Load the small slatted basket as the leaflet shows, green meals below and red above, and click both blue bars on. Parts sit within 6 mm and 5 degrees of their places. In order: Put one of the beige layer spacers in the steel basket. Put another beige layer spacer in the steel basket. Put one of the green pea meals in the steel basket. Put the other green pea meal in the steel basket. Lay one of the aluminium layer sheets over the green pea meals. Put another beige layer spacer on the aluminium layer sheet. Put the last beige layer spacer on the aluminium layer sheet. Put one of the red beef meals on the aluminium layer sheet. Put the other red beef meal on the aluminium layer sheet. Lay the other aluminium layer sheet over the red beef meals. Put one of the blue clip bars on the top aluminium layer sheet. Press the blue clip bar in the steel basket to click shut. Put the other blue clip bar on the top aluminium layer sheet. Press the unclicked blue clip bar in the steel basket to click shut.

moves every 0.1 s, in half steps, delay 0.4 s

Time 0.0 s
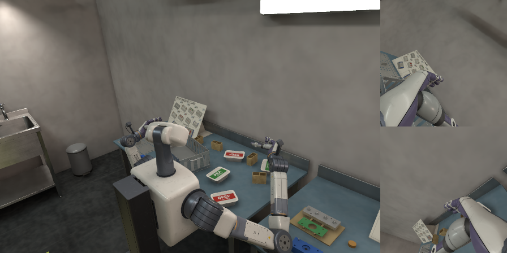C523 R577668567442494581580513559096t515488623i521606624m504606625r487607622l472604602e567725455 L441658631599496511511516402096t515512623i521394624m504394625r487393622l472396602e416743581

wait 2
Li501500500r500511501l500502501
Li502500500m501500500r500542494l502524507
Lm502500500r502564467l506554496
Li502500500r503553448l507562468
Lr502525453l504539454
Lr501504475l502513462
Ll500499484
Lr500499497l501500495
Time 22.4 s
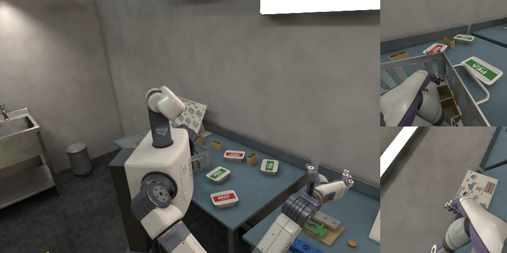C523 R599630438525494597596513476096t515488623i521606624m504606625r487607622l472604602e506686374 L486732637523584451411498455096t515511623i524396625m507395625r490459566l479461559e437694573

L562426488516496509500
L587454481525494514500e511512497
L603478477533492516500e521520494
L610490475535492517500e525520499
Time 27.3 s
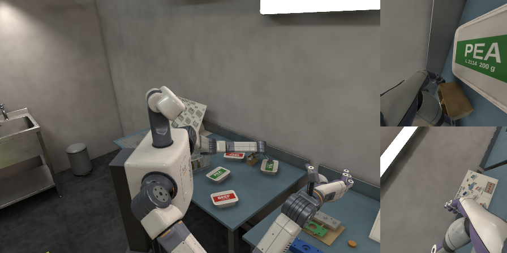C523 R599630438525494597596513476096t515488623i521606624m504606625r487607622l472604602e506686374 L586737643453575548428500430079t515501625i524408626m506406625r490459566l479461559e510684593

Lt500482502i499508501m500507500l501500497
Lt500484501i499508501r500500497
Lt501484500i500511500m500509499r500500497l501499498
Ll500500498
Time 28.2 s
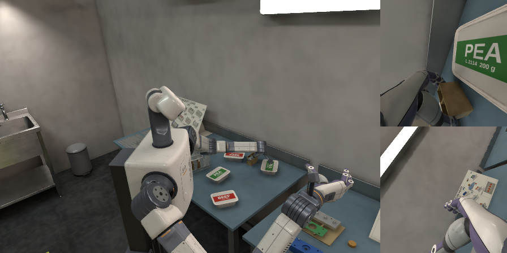C523 R599630438525494597596513476096t515488623i521606624m504606625r487607622l472604602e506686374 L586737643453575548428500430075t515499625i524409625m507409625r490459561l479460555e510684593

L498498499
Lr499499499l500499499
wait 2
L498462501r500499499
L492426506
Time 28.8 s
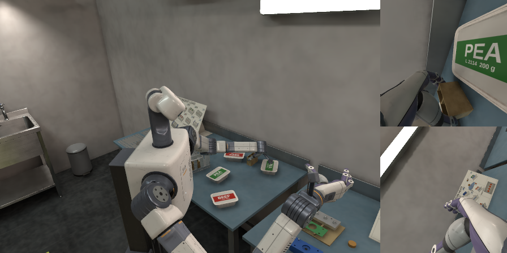C523 R599630438525494597596513476096t515488623i521606624m504606625r487607622l472604602e506686374 L586737643453575548428500430075t515499625i524409625m507409625r490459557l479459552e510684593

L473402515500502500500e462450549
L449404522500504500500
L432412531500506500500e424450550
L420424536499506502500e413474532
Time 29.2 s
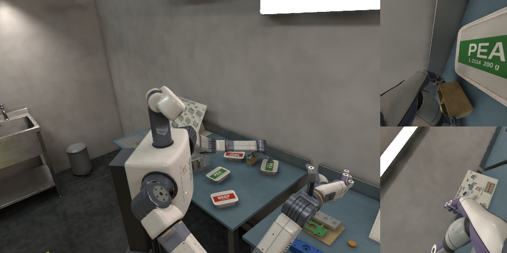C523 R599630438525494597596513476096t515488623i521606624m504606625r487607622l472604602e506686374 L585730644454575548428500430075t515499625i524409625m507409625r490457556l478458551e508681596

L410436541499506502500e406492519
L405444544501504502500
L401448549502504501500
L399452549502506501500
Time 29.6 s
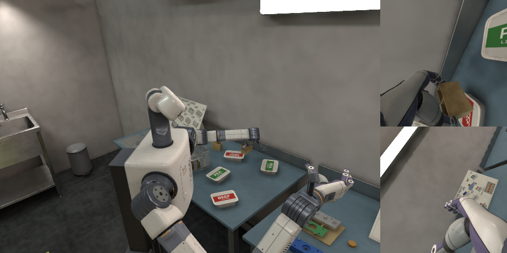C523 R599629438525494597596513476096t515488623i521606624m504606625r487607622l472604602e506686374 L573713649456575550426500433075t515499625i524409625m507409625r490457556l478458551e493672605

L397456550502506501500
L397460550501506502500e415508482
L397464550e419504479
L395468549502504501500e421502478
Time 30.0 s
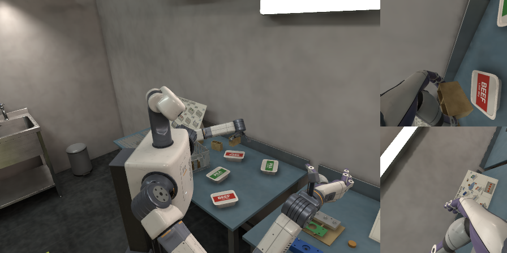C523 R599630438525494597596513476096t515488623i521606624m504606625r487607622l472604602e506686374 L554703658457574552423500436075t515499625i524409625m507409625r490457556l478458551e474674605

L395474549502506501500e424502475
L393478549500506500500e437516466
L392484551500506500500e449524461
L392492551500506500500e453520463
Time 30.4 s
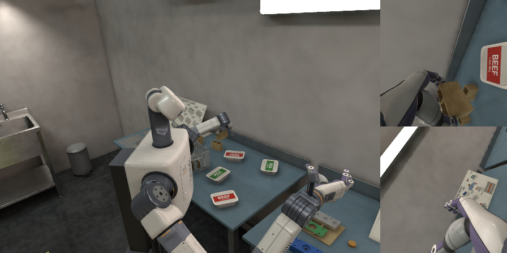C523 R599630438525494597596513476096t515488623i521606624m504606625r487607622l472604602e506686374 L533695668459574554421500439075t515499625i524409625m507409625r490457556l478458551e458676601

L392498551501506502500e463522464
L392500551501506502500e464516468
L392504551502506501500e464506474
L390506550502506501500e474510477
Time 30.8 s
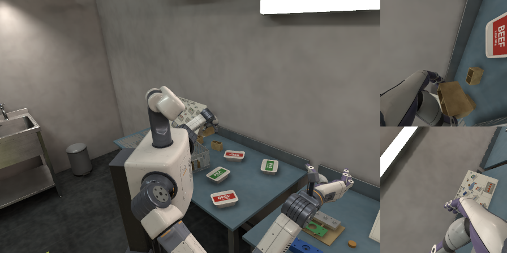C523 R599630438525494597596513476096t515488623i521606624m504606625r487607622l472604602e506686374 L512692678462574555418500443075t515499625i524409625m507409625r490457556l478458551e446679594

L390508550500506500500e479506481
L392512551500506500500e479496487
L392512551502506501500e489496495
L394514551502506501500e494494498
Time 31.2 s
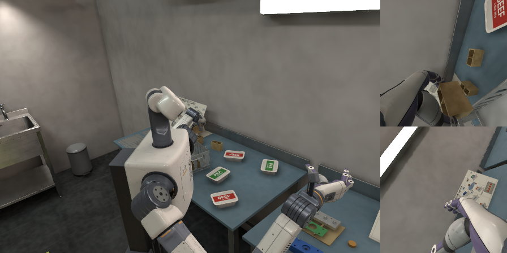C523 R599630438525494597596513476096t515488623i521606624m504606625r487607622l472604602e506686374 L490692689463573558416500446075t515499625i524409625m507409625r490457556l478458551e440681589

L392514551502506501500e490484505
L395512549502506501500e490472514
L407510543502506501500e505482518
L427508534e513488519
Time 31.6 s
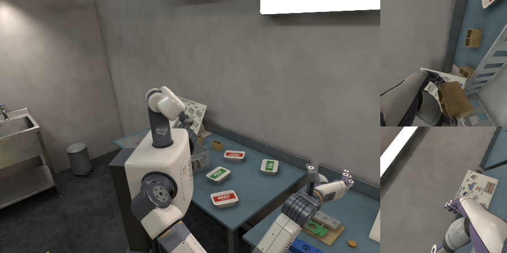C523 R599630438525494597596513476096t515488623i521606624m504606625r487607622l472604602e506686374 L469695699466573559413500450075t515499625i524409625m507409625r490457556l478458551e437681587

L456508520e509492513
Lt499483501e503494505
hold
hold
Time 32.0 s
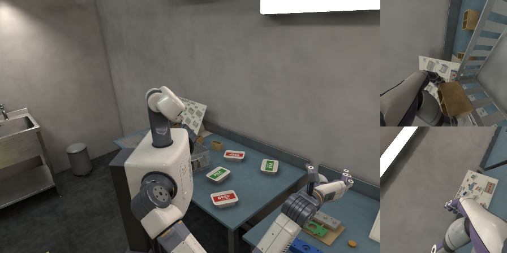C523 R599630438525494597596513476096t515488623i521606624m504606625r487607622l472604602e506686374 L450697708468573561411500453075t515499625i524409625m507409625r490457556l478458551e437677590

hold
L500534500500502500500
L500568500
L500596500500502500500t502483500
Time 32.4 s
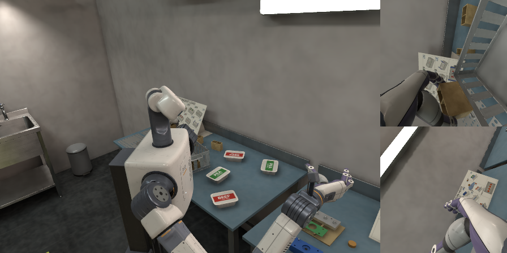C523 R599630438525494597596513476096t515488623i521606624m504606625r487607622l472604602e506686374 L448697709468573561411500454075t514499625i524409625m507409625r490457556l478458551e438676591

L500604500
L501608498
L501600498
L502578499
